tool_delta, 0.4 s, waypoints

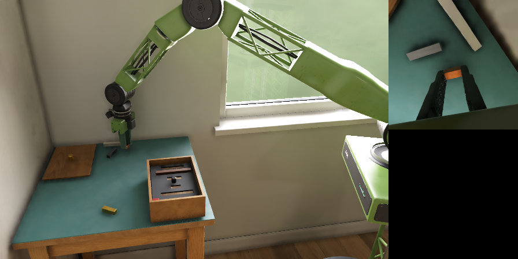R -283 658 1145, 0 100 0, 33 0 94, 29. Base. Camera 681, 0 45 89, 100 0 0

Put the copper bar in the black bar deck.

R397426437500500542490 B500500500
